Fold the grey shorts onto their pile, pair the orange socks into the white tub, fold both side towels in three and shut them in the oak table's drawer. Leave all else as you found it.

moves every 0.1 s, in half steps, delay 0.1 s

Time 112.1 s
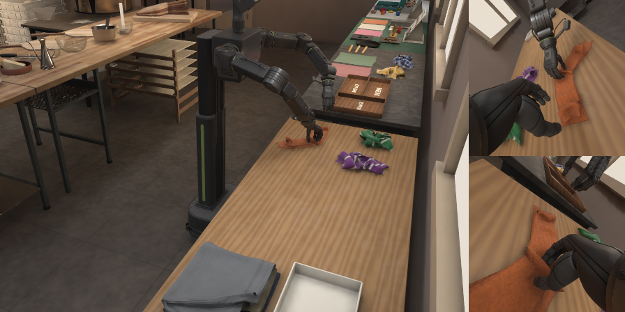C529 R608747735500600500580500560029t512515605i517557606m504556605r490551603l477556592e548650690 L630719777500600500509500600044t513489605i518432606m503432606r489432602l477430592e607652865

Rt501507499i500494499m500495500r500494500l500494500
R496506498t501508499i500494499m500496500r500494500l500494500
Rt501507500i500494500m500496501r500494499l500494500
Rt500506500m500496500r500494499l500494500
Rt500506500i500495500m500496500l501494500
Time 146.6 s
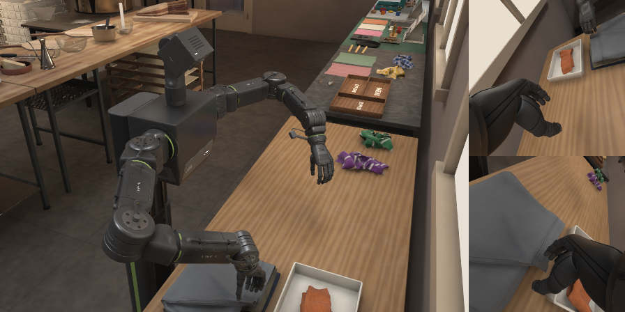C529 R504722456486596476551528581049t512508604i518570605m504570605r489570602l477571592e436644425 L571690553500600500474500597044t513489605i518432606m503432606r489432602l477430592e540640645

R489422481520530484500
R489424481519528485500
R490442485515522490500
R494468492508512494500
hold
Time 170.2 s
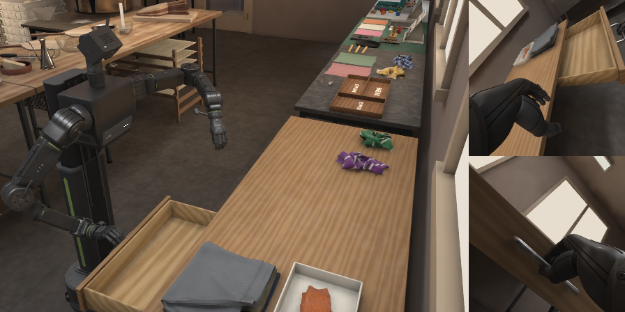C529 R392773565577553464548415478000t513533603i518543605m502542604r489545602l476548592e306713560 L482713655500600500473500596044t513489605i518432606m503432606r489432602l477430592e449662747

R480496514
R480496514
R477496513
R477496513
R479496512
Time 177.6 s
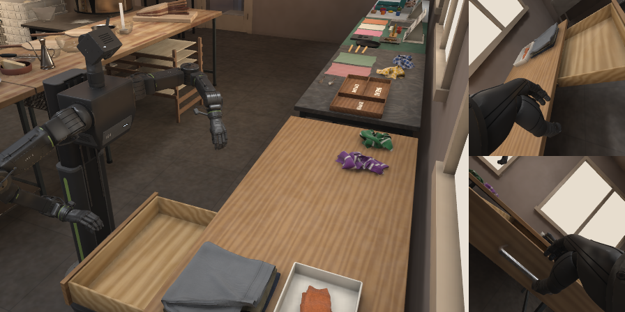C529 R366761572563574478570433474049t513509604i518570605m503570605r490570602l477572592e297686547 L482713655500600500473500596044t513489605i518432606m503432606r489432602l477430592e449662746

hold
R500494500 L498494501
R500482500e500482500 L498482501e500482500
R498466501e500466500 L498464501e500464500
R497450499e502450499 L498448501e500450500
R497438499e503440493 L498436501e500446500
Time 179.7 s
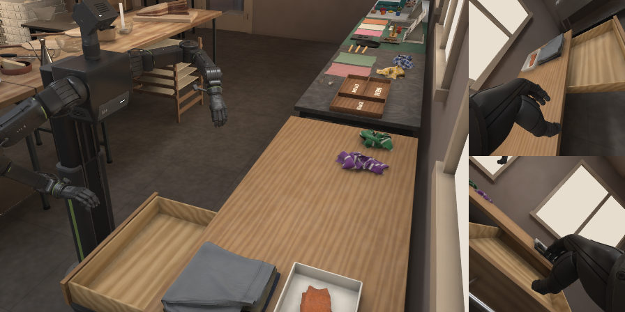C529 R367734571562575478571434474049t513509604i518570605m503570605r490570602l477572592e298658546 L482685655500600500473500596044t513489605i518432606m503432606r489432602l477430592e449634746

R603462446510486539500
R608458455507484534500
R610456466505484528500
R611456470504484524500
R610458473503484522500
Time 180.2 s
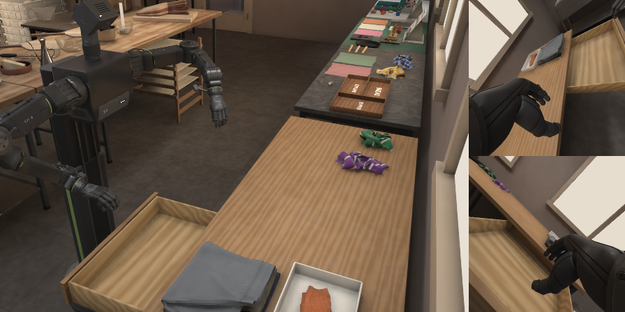C529 R389726560542590489588457479049t513509604i518570605m503570605r490570602l477572592e315642531 L482685655500600500473500596044t513489605i518432606m503432606r489432602l477430592e449634747

R609458471503484522500
R609458471502484520500
R612456472504484519500
R617454476504484519500
R618456477505482521500
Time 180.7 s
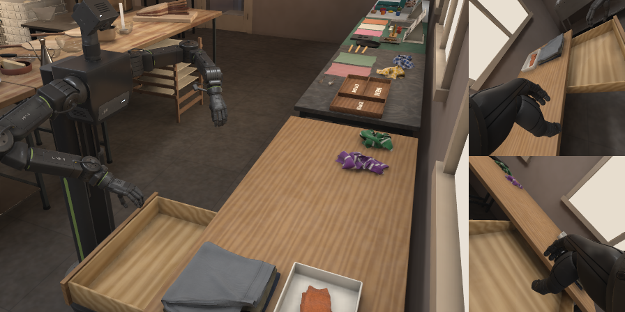C529 R412718553526596495596474489049t513509604i518570605m503570605r490570602l477572592e316648532 L482685655500600500473500596044t513489605i518432606m503432606r489432602l477430592e449634747

R614458482505480521500
R583466489503484515500
hold
R510490500
hold
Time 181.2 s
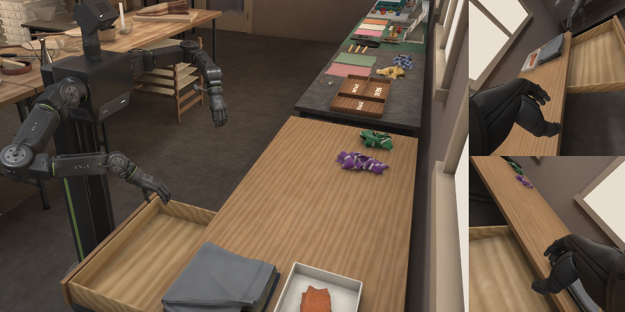C529 R433711550513599500599487500049t513509604i518570605m503570605r490570602l477572592e331662531 L482685655500600500473500596044t513489605i518432606m503432606r489432602l477430592e449634747

hold
hold
hold
B501501500
B503504500
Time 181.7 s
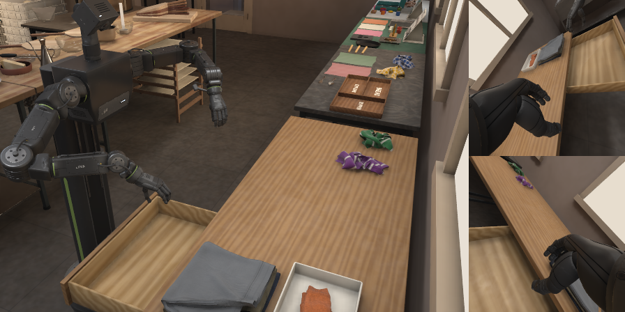C529 R433710550514599500599486500049t513509604i518570605m503570605r490570602l477572592e331663531 L482685655500600500473500596044t513489605i518432606m503432606r489432602l477430592e449634747

B506509500
B510514500
B514519499
B518524499
B521529499
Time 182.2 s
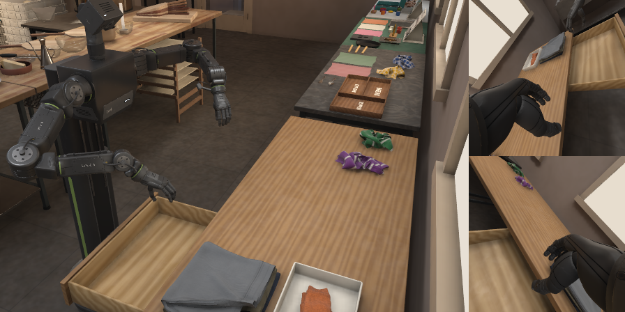C529 R438710553514599500599486500049t513509604i518570605m503570605r490570602l477572592e337663534 L487685658500600500473500596044t513489605i518432606m503432606r489432602l477430592e455634750

B525533500
B528537500
B531540499
B533544499
B535548499
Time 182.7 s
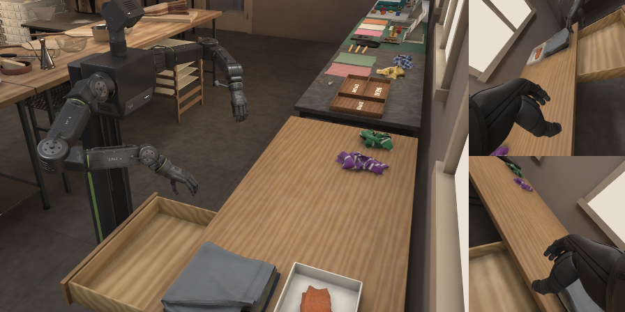C529 R458710563514599500599486500049t513509604i518570605m503570605r490570602l477572592e357663545 L507685669500600500473500596044t513489605i518432606m503432606r489432602l477430592e475634760

B538551499
R498498504500500500500 B540553499
R499498503 B542556499
B543558499
B544559499
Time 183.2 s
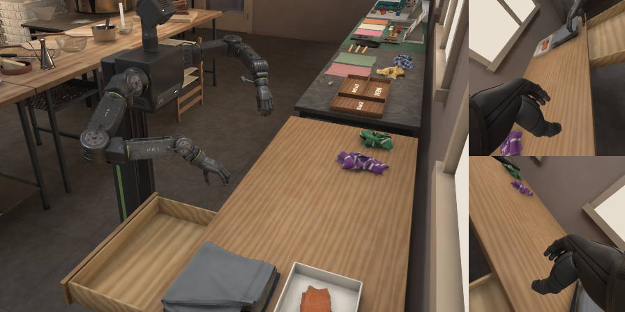C529 R487711579514599500599486499049t513509604i518570605m503570605r490570602l477572592e386663561 L537685685500600500473500596044t513489605i518432606m503432606r489432602l477430592e505634776

B544560499
B545560499
B546561499
B545560499
B544560499
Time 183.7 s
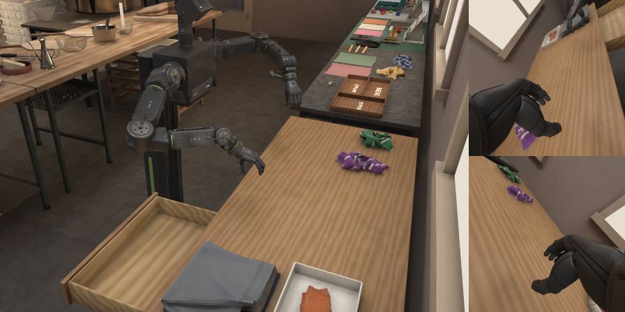C529 R522710598514599500599486499049t513509604i518570605m503570605r490570602l477572592e420662580 L572685703500600500474500596044t513489605i518432606m503432606r489432602l477430592e540634794

B544559499
B543557499
B541555499
B539553499
B538550499
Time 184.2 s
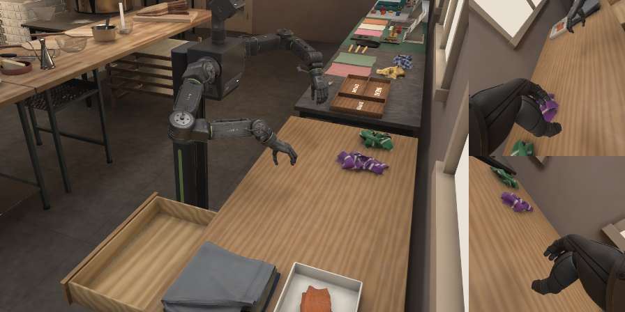C529 R556710615514599500599486498049t513509604i518570605m503570605r490570602l477572592e453662598 L606685721500600500474500597044t513489605i518432606m503432606r489432602l477430592e574634812

B535547499
B533544499
B530540499
B527536500
B523532500
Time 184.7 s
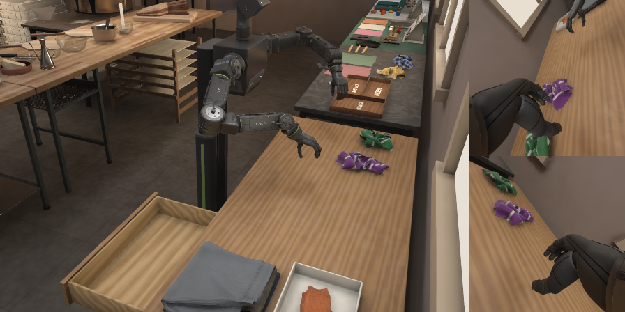C529 R582710629514599500599486498049t513509604i518570605m503570605r490570602l477572592e480662612 L633685734500600500474500597044t513489605i518432606m503432606r489432602l477430592e601634826

B520527500
B517522499
B514518500
B510513500
L496498498 B506508500
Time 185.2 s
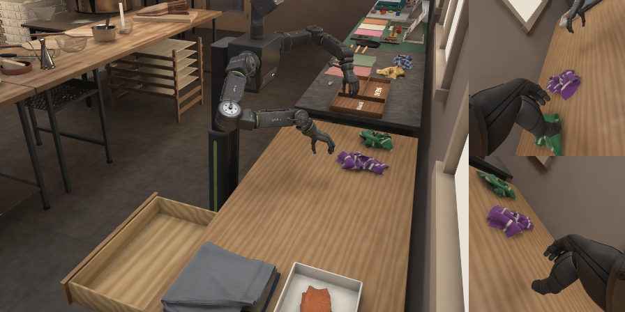C529 R597710637514599500599486498049t513509604i518570605m503570605r490570602l477572592e495662620 L648685742500600500475500597044t513489605i518432606m503432606r489432602l477430592e616634834

hold
hold
hold
hold
hold
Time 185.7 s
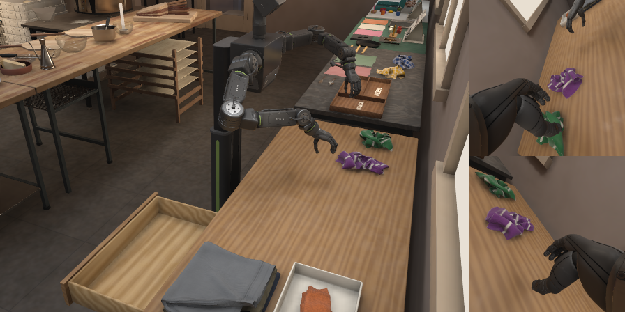C529 R599710638514599500599486498049t513509604i518570605m503570605r490570602l477572592e497662622 L650685743500600500475500597044t513489605i518432606m503432606r489432602l477430592e619634835

hold
hold
hold
R499500506t500501500i500499500 L498502497t500499500i500501500m500501500
R508506533499494503500t500506500i500495500m500495500r500495500l500496500 L503528483500496500500t500497500i500502500r500503500l500503500
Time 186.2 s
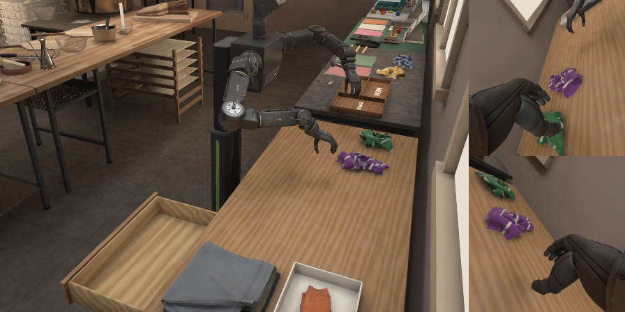C529 R599710638514599500599486498049t513509604i518570605m503570605r490570602l477572592e497662622 L650685743500600500475500597044t513489605i518432606m503432606r489432602l477430592e619634835

R520512564500490507500 L509556467500492500500t501488498i500506499m500503499
R530518586500486510500t500501500i500499500m500498500l500496500 L514578454500488500500t500498500i500501500m500501500
R533518594498484511500t500508499i500496499m500498499r500498500 L515584448499488498500t500490498i500506499m500504499
R532520597498484511500t500501500i500499500m500499500 L515586448499488498500t499504500i500499500m500502500
R531518598498484511500t500506500i500496500m500498500 L513584448499488498500m500501500
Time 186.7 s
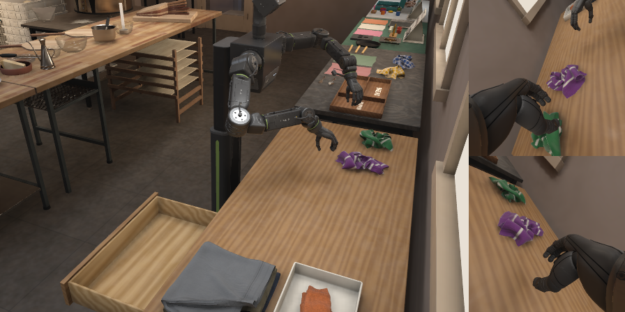C529 R604713651508600500600492505039t513514604i518565605m503566605r490565602l477567592e506672624 L653697736499600500469499595034t513482604i518436605m503434605r489435602l477433592e624638828

R530518596500484510500t500498500i500500501 L511582449499488498500t500506501
R528516590500484510500t500498500 L510578452499488498500e524536440
R520512564500488507500i500501500 L508556465
Rm500501500
hold
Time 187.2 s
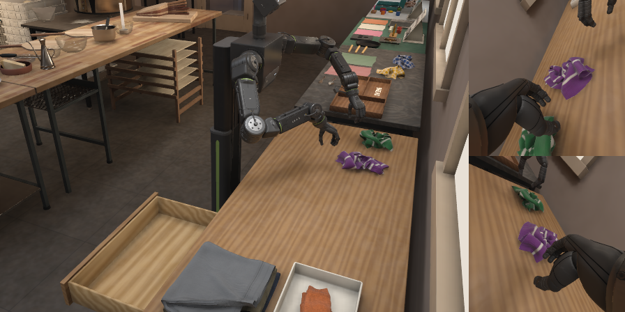C529 R610717670500600500599500517036t513515604i518564606m503564605r490565602l477567592e521682631 L656714725499600500461500592038t513486604i518436605m503436605r489435602l477433592e629646815

hold
hold
hold
hold
L501500502
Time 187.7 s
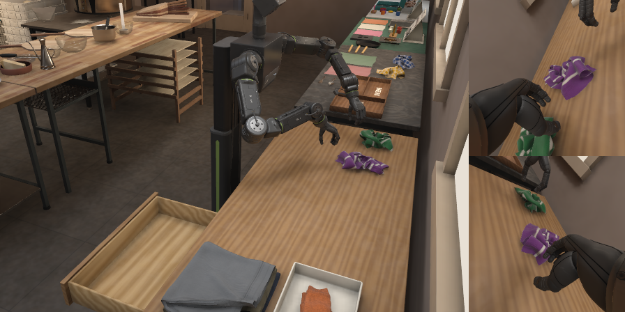C529 R610718671500600500598500518037t513515604i518564605m503565605r490565602l477567592e521683632 L656715725500600500461500592038t513486604i518436605m503436605r489435602l477433592e630646815

hold
hold
hold
L499510484501514497500t500498500i500501500m500501500r500501500l500501500
L499524467502528492500t500495500i500502500
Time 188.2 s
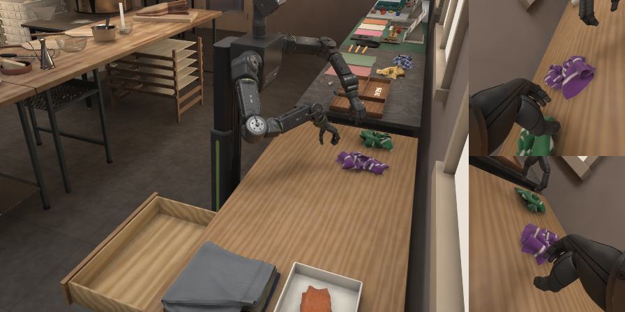C529 R610718671500600500598500518037t513515604i518564605m503565605r490565602l477567592e521683632 L656715725500600500461500592038t513486604i518436605m503436605r489435602l477433592e630646815

L498534455502538489500t500499500i500501500
L499536452501540487500
L499534452499540488500
L499534452499540488500
L499536452501542487500
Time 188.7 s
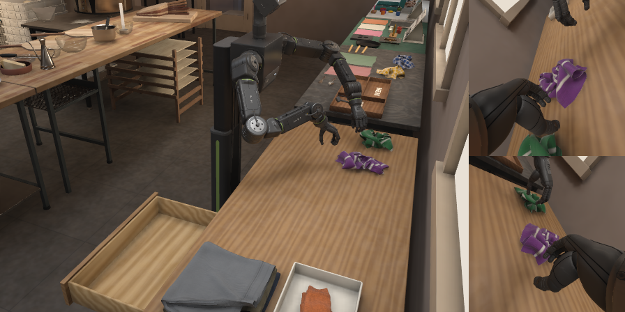C529 R610718671500600500598500518037t513515604i518564605m503565605r490565602l477567592e521683632 L657723715508600500488501599035t513484604i518437605m503437605r489436602l477434592e632649805

L499536452501542487500
L500536454501542487500
L498536455501540487500
L500540461498538489500
L500544468494536492500
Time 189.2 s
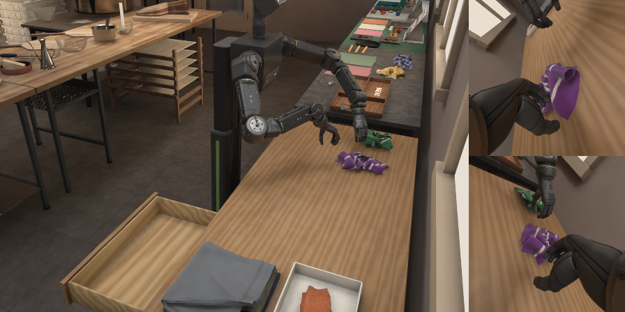C529 R610718671500600500598500518037t513515604i518564605m503565605r490565602l477567592e521683632 L657731704516599497519500598035t512485604i518437605m503437605r489436602l477434592e633656793

L499550474494536495500
L499548477494534495500
L497534485495524496500
hold
hold
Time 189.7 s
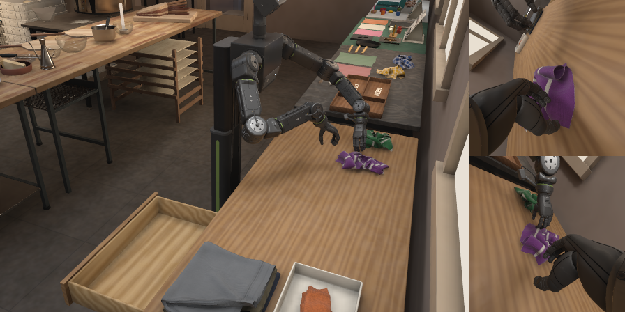C529 R610718671500600500598500518037t513515604i518564605m503565605r490565602l477567592e521683632 L657741699517598489542503591035t513485604i518437605m503437605r489436602l477434592e629667783

hold
hold
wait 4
L497506502
L497516502
L495524503e495508486
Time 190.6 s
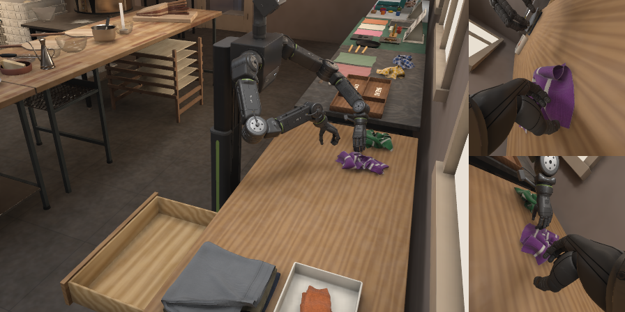C529 R610718671500600500598500518037t513515604i518564605m503565605r490565602l477567592e521683632 L657741699518598489542503591035t513485604i518437605m503437605r489436602l477434592e628668783

L495524503e495508486
L497516502e498506489
Le497506492
L498500501502500499500
hold
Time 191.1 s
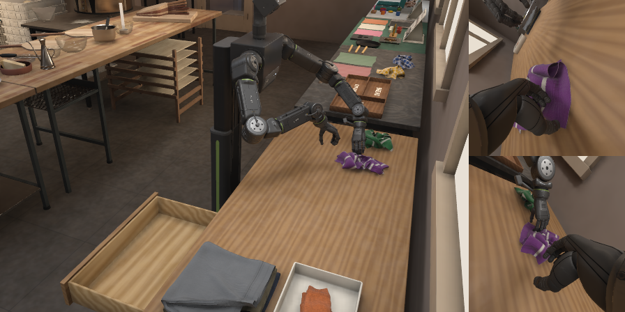C529 R610718671500600500598500518037t513515604i518564605m503565605r490565602l477567592e521683632 L657745699518598489542503591035t513485604i518437605m503437605r489436602l477434592e627670781

hold
L497500502
L498506501
L498512501
L498512501
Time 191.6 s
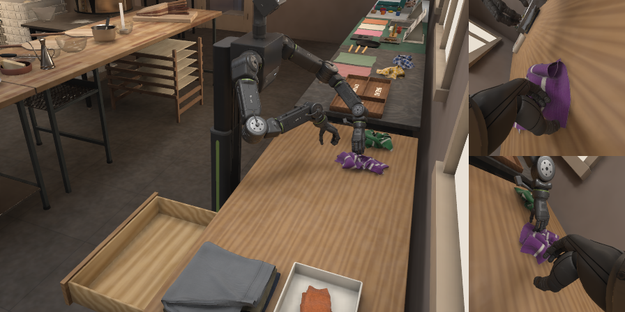C529 R610718671500600500598500518037t513515604i518564605m503565605r490565602l477567592e521683632 L657746699518598489542502591035t513485604i518437605m503437605r489436602l477434592e627670781

L498510501498502501500
L498506501
hold
Li500499501
hold
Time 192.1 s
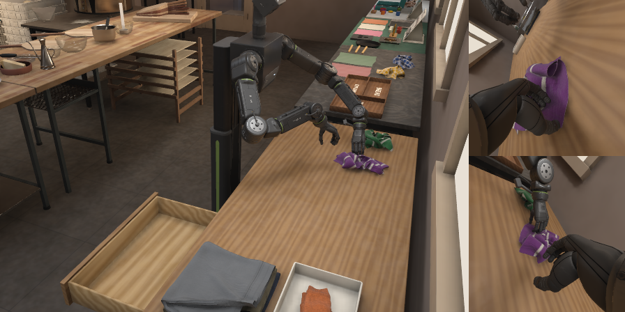C529 R610718671500600500598500518037t513515604i518564605m503565605r490565602l477567592e521683632 L657747699517598488543503590035t512485604i517438605m503437605r489436602l477434592e626671779

hold
L499504503t500495500i500504500m500505500r500505500l500504500
Li500505500
Lr500505500l500504500
Lt500496500i501505500m500505500r500505500l500504500
Lt500496500i501505500r500505500l500504500
Lt500496500i500505500m500505500r500505500l500505500
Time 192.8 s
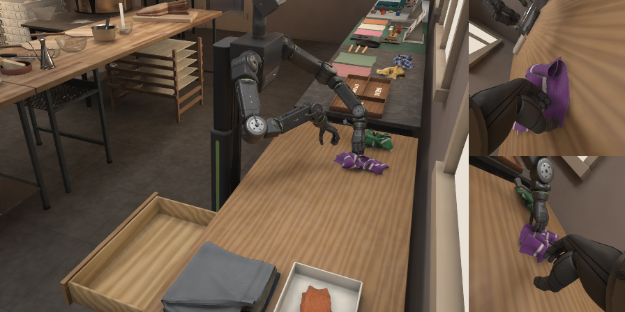C529 R610718671500600500598500518037t513515604i518564605m503565605r490565602l477567592e521683632 L657747698517598488543503590026t513480604i517441605m503442605r489442602l477439592e626671779

L499504506t500496500i500506500m500505500r500505500l500505500
Lt500496500i500506500m500505500r500505500l500506500
Lt500496500i500506500m500505500r500505500l500506500
L501504504t500496500i500507500m500505500r500505500l500506500
Lt500496500i500507500m500505500r500505500l501506500
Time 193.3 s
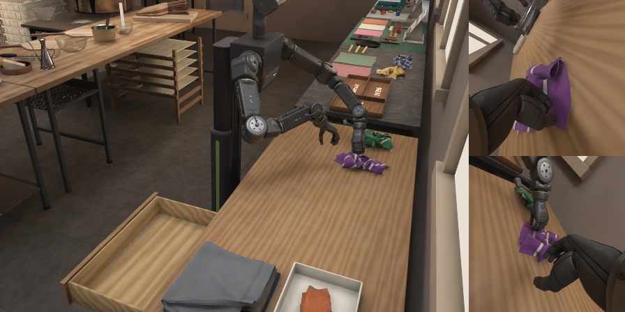C529 R610718671500600500598500518037t513515604i518564605m503565605r490565602l477567592e521683632 L657747698517598488543503590013t513474605i517447606m503449605r489450602l476448592e626671780

Lt500495500i501508499m500505500r500505500l501506500
Lt500495500i501508499m500505500r500505500l500506500
Lt500495500i500508499m500505500r500505500l500506500
Lt500495500i500505499m500505500r500506500l500505499
L499504506t500493499i500500499m500506499
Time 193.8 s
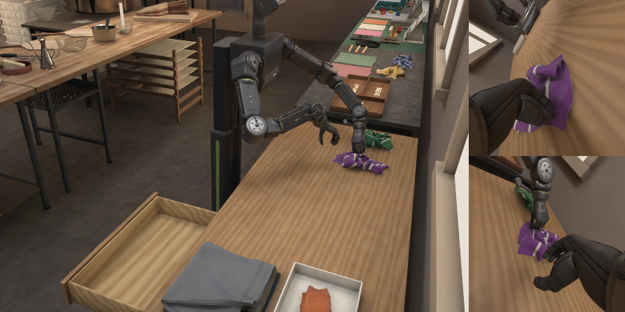C529 R610718671500600500598500518037t513515604i518564605m503565605r490565602l477567592e521683632 L657747698517598488543503590000t513469605i518455606m503456606r489458602l476457592e626671780

Lt500491499m500505499
Lt501485495i499509497m500504498
Lt503473487i498516494m501507495
Lt505465479i498522490m502511493
hold
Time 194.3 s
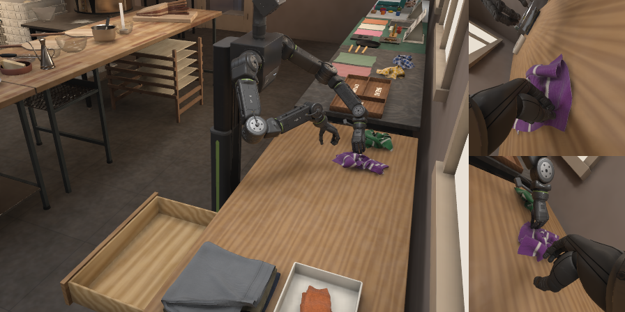C529 R610718671500600500598500518037t513515604i518564605m503565605r490565602l477567592e521683632 L657747699517598488543503590000t513468606i519457606m503459606r489462602l477460591e627671780

Lt504465480i495517491
L499502503i497519491
hold
L501504502
Lt506464480i498519490
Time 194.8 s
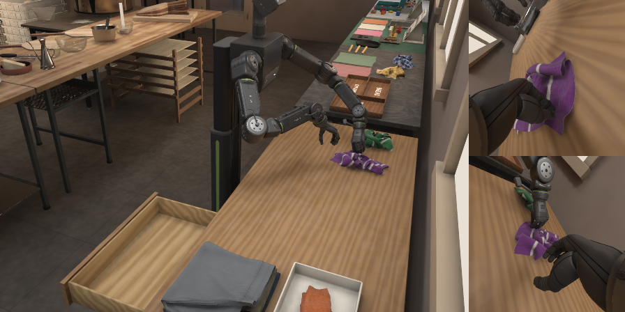C529 R610718671500600500598500518037t513515604i518564605m503565605r490565602l477567592e521683632 L657747699517598489543503590000t511467605i518458605m502461605r489462602l477460591e627671780

hold
L499502503
hold
hold
L499504503
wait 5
L498488511
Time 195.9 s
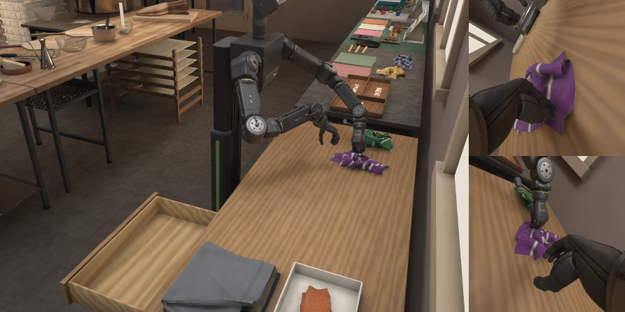C529 R610718671500600500598500518037t513515604i518564605m503565605r490565602l477567592e521683632 L657747699517598489543503590000t511467605i518458606m502461605r489462602l477460591e626671780

L498472521501498497500
L498458528
L495454532t506465481
L494466541501492502500
L494480548501486504500
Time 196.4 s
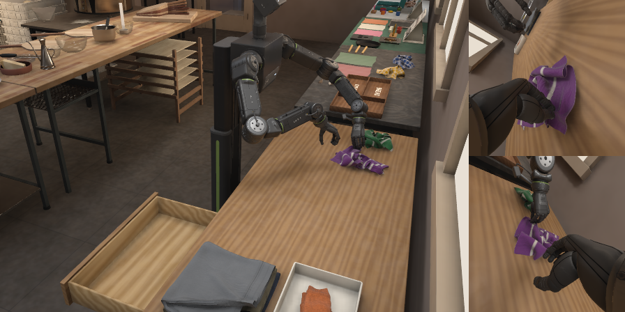C529 R610718671500600500598500518037t513515604i518564605m503565605r490565602l477567592e521683632 L657740703519598489542502591000t511466605i518457606m502461605r489462602l477460591e629667787

L495490552502482506500
L494494555503482508500
L494494555503482508500e502478545
L494494555503480508500
L493494553503480508500
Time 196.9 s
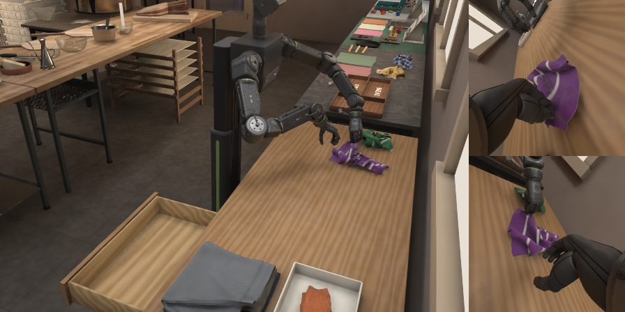C529 R610718671500600500598500518037t513515604i518564605m503565605r490565602l477567592e521683632 L656739715515599493530502595000t511466605i518457606m502460605r489462602l477460591e630663798

L493494553505480507500
L494494555505482507500
L494494555503482505500
L494494555502480506500
L494494551502482506500
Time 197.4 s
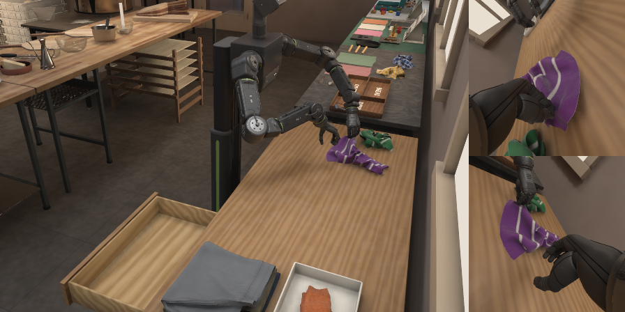C529 R610718671500600500598500518037t513515604i518564605m503565605r490565602l477567592e521683632 L655737727512599497515501599000t511465605i518457606m502460605r489462602l477460591e629658809

L495494535
L495498518501494502500
hold
hold
hold
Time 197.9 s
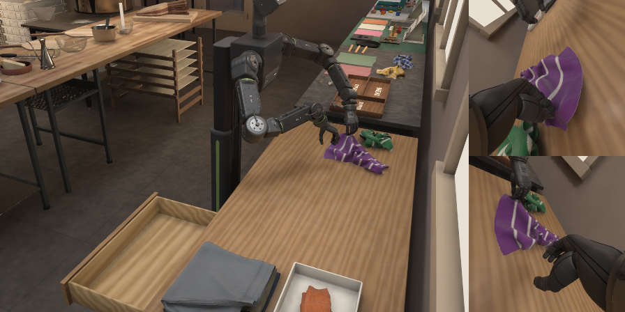C529 R610718671500600500598500518037t513515604i518564605m503565605r490565602l477567592e521683632 L654737733509600499508500600000t511465605i518457606m502460605r489462602l477460591e627656815

hold
L498498501
hold
L497502502500504500500
L492508510500510500500
L489514515500516500500
L486518519499518498500
L485520520499518498500
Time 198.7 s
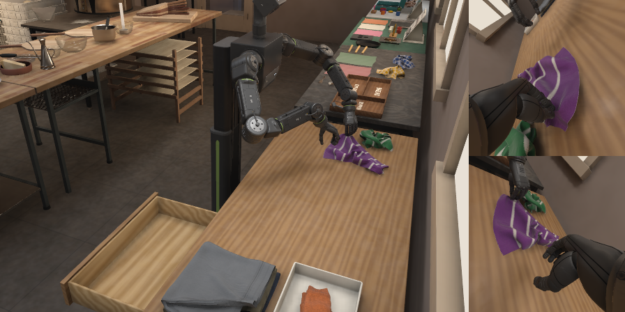C529 R610718671500600500598500518037t513515604i518564605m503565605r490565602l477567592e521683632 L653739734509600498515500599000t511465605i518457606m502460605r489462602l477460591e627657815

L486520519499518498500
L486522519502516499500
L488528518
L491524516
L494516509
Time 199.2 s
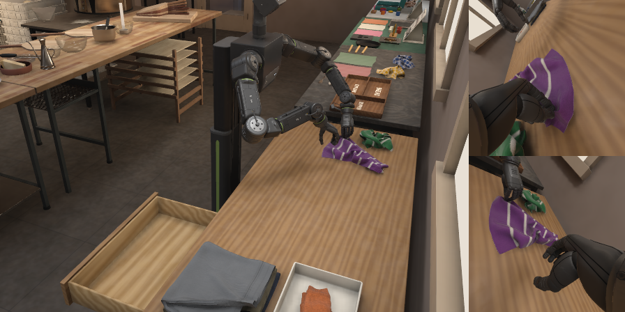C529 R610718671500600500598500518037t513515604i518564605m503565605r490565602l477567592e521683632 L651744738510599498526500597000t511465605i518457606m502460605r489462602l477460591e625661817

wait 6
L497498499
hold
hold
hold
Rt500502500i500499500r500499500l500498500 L498500501t505470484i498517492m502507496r500497500l499498501
R499500503t500507499i500496499m500499500 L499500503t503488494i499503498m501496499r499491501l498492502
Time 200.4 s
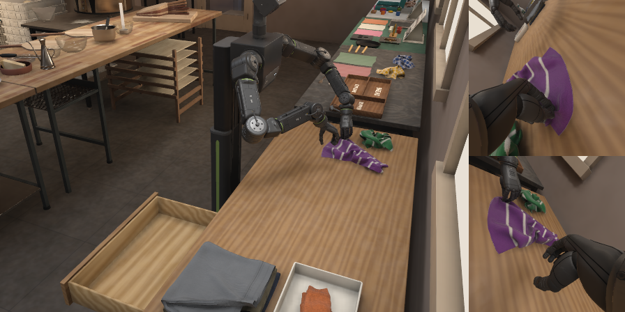C529 R610718671500600500598500518037t513515604i518564605m503565605r490565602l477567592e521683632 L650746739510599498526500597000t511465605i518457606m502460605r489462602l477460591e624662817

R501506509500490500500t500501500i500499500m500500501 Lt502510499i500485501m501483501r500478501l499480501
R504514519500482500500t500498500m500499500 L499498503499500498500t502520500i500484500m501479500l501478500
R505518525500474500500m500499500 Lt502522500i500481499m501483500r501488499l502485499
R508520529500472500500i500501500 Lt500513500i500489499m501490500r501493499l502493499
R507520527500472500500 Lt500504500i500495500m501496500r500495499l501497499
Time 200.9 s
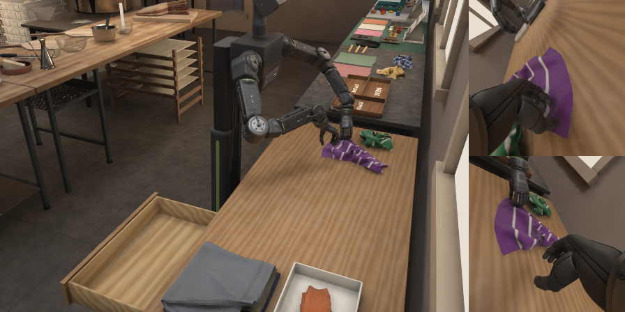C529 R611720674500600500596500528035t512516604i518563605m503564605r490564602l477565592e523683632 L650746739511599497526500597032t513484605i518439605m503439605r489441603l476437592e624662817

R508520526500472500500
R507520527500472500500
R507520527502470499500
R507520527502470499500
R509520528502470499500
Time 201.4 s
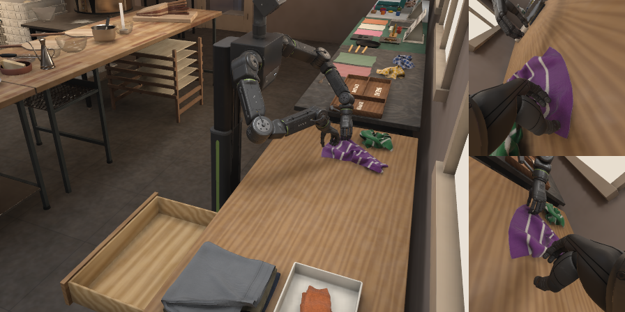C529 R614725680500600500587500548036t512515604i518563605m503564605r490564602l477565592e527684634 L650746739511599497526500597036t513485605i518437606m504436605r489436602l477435592e624662817

R508520529500470500500
R507520527499468498500 L497498502
R507518527498468497500 L496488505
R507518527494468495500 L496476508e504482509
R506516530493470493500 L494466509
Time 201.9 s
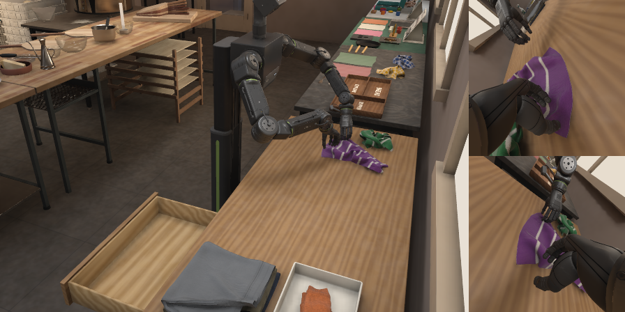C529 R616729686501600499574500568036t512515604i518563605m503564605r490564602l477565592e532684636 L650745740511599497526500597036t513485605i518437606m504436605r489436602l477435592e624662818

R505514528492470491500 L495464511
R505512525494468492500 L487464514500506500500
R503512522495468493500 L481466515500510500500
R505510521497468495500 L478466518500514500500
R504510519497472495500 L478468518501514502500
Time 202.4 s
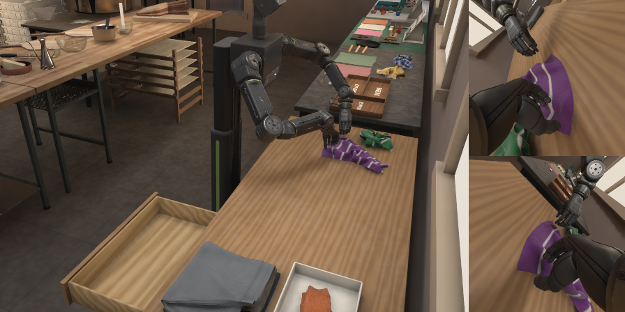C529 R618733692507600495555500583036t512515604i518563605m503564605r490564602l477565592e538685638 L648737742511599497529500596036t513485605i518437606m504436605r489436602l477435592e624657822

R502506513498480497500 L482478512
hold
hold
hold
hold
R496504505502494499500 L499504498497514499500
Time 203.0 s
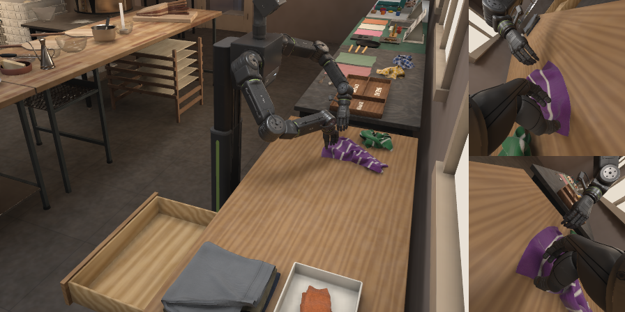C529 R618734694509599495546500589036t512515604i518563605m503564605r490564602l477565592e540685640 L646734745510599497534500594036t513485605i518437606m504436605r489436602l477435592e623655825

R496510512502488499500 L501508497497526499500
R494516516500486500500 L502514499497536499500
R495516518500484500500 L502516499497538499500
R494516516500484500500 L501516497497538499500
R495516518500484500500 L501514497497538499500
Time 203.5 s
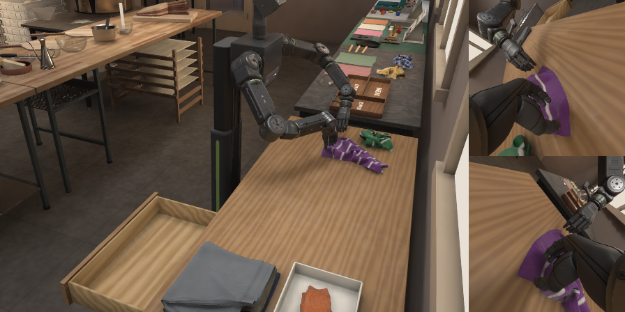C529 R618736696510599496539500592036t512515604i518563605m503564605r490564602l477565592e542686641 L646736744509599493551501586036t513485605i518437606m504436605r489436602l477435592e623658822

R494516516500484500500 L501514497498538501500e513514462
R494516516500484500500 L502514499500538500500e513512459
R494514516500484500500 L503516498499538498500e512512460
R494514516500486500500 L502514496499536498500e510512462
R496510512500490500500 L501510497500524500500
